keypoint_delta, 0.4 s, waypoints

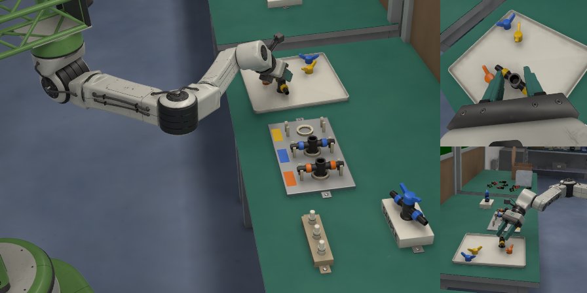R 113 1024 1731, 40 68 61, 84 0 -54, 43. Base. Camera 1886, -5 60 80, 100 8 0

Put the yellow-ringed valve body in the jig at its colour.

R500506500530501481471501519 B500500500
